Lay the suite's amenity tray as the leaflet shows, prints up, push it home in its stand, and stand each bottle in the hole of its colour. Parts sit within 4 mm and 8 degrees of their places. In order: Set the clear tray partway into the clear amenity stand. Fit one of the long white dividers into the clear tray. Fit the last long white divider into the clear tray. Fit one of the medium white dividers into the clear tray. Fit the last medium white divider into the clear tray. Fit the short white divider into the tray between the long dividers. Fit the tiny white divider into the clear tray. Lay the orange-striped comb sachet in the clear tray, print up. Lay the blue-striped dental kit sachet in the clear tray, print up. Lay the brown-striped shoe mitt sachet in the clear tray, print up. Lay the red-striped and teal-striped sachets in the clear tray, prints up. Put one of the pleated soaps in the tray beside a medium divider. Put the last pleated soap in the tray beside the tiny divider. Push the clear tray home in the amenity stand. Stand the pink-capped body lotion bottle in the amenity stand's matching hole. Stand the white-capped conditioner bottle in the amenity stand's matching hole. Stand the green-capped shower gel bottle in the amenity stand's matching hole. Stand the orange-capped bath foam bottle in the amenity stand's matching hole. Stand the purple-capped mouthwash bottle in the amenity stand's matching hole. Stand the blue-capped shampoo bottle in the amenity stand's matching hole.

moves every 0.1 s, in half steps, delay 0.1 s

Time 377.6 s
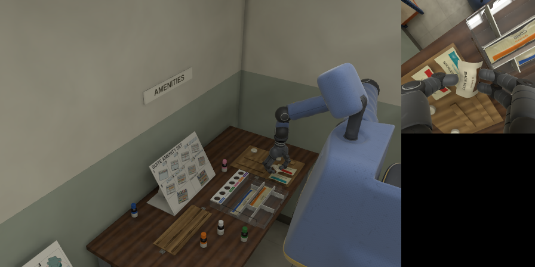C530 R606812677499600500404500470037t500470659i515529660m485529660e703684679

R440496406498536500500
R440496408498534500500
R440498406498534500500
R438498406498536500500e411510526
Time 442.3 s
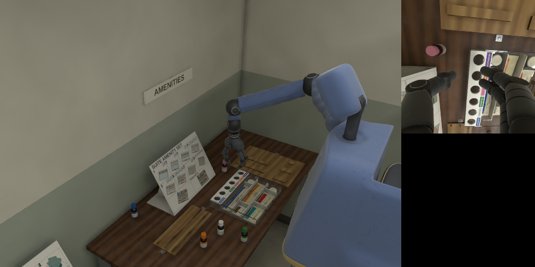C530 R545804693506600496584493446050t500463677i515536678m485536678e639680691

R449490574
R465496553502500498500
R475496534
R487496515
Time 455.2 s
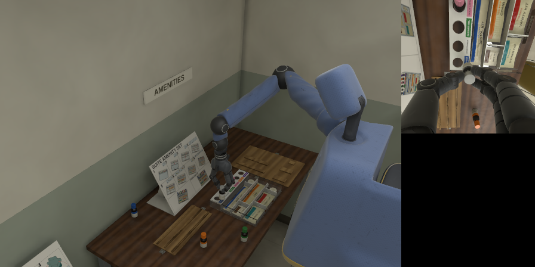C530 R528798633506600495583492445012t500482676i515515678m485518678e610669686

R505506557e526502506
R501510530e510504503
R501508510e506508503
hold
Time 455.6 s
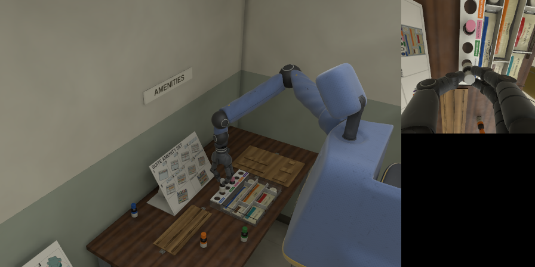C530 R529800645506600495583492445012t500482676i515515678m485518678e614670687

R502496496502502500500
hold
hold
R500508500
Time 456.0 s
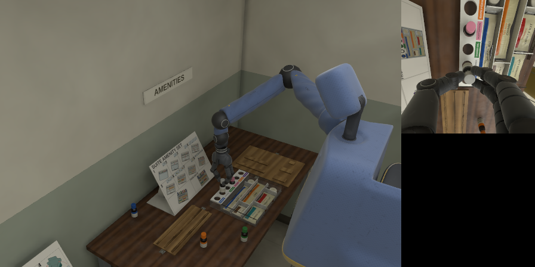C530 R530800645506600496583493444012t500482676i515515678m485518678e614670687

R502520502
R502528500
R500530498
R500536496
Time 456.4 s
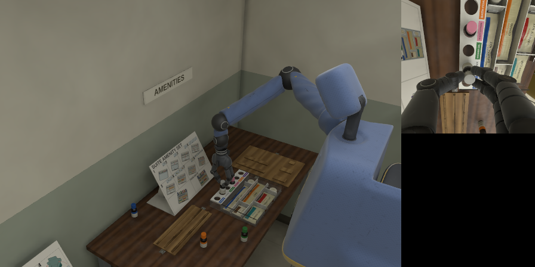C530 R530804646506600496583493444012t500482676i515515678m485518678e613672687

R500542496
R500538496
R500526498
R502512496
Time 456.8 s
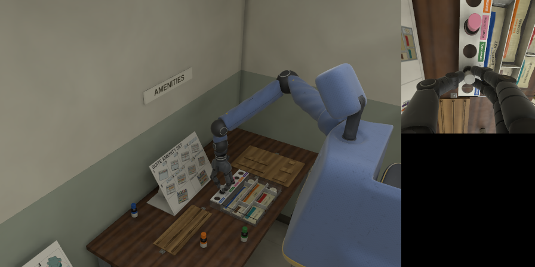C530 R529814645506600496583492444012t500482676i515515678m485518678e611678686

hold
hold
hold
Rt500507497i500495498m500494498
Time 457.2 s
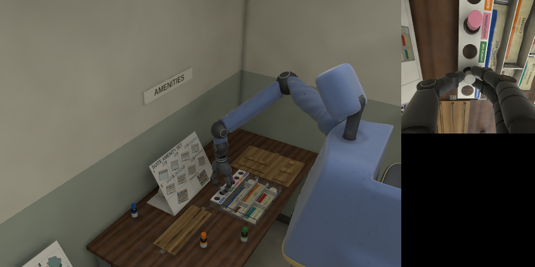C530 R530815645506600496583493444013t500481676i515515678m485518678e611678687

Rt500502499i500498499m500498499
Rt500499500i500501500m500501500
Rt500498500i500502500m500502500
Rt500497500i500503500m500503500
Rt500496500i500504500m500504500
Rt500488500i500515500m500512500
Rt500485500i500518500m500515500
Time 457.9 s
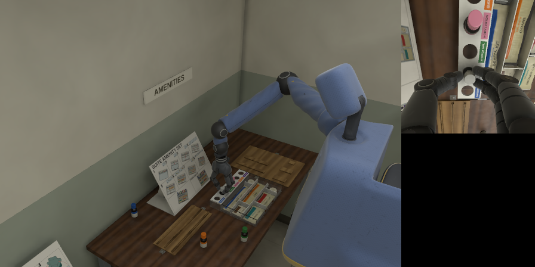C530 R530815645506600496583493444026t500475677i515522678m485524678e611679687

Ri500514500m500511500
hold
Rm500502500
hold
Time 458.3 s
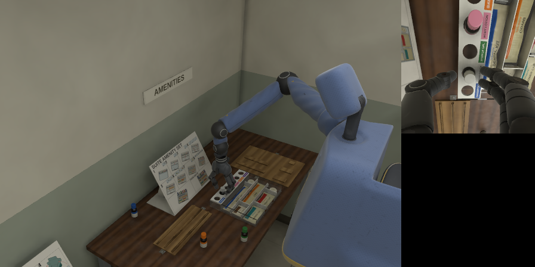C530 R530815645506600496583493444050t500463677i515536678m485535678e611679687

R500492498
R500470498
R503448492e512472503
R509438469e506464501
R517446441
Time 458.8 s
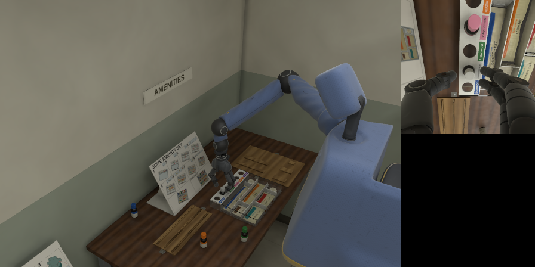C530 R530808645506600496583493444050t500463677i515536678m485536678e613673687

R523466416500498500500
R529488402
R531500396
R531500396e465508491
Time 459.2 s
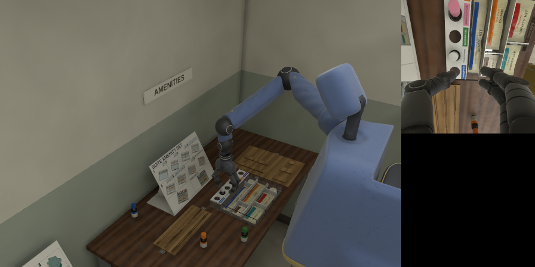C530 R535802627505600497583494445050t500463677i515536678m485536678e609673686

R531500394
R531500392
R533500394
R533498396e444512479
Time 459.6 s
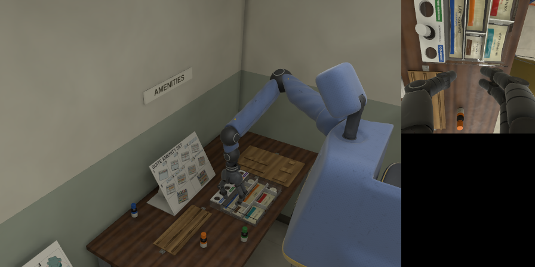C530 R542803605505600497583494445050t500463677i515536678m485536678e598675682

R531500394
R531500396
R528498406498498498500
R525498418
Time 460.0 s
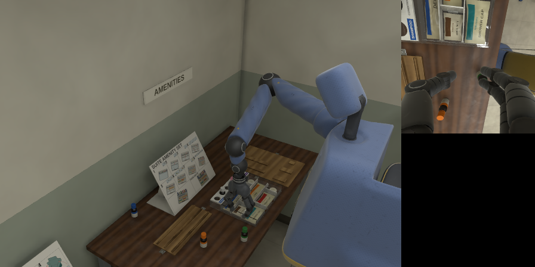C530 R548803586505600497583494445050t500463677i515536678m485536678e586678677

R519500437e458512480
R514500457e473508486
R506498478e490500495
Re504498502
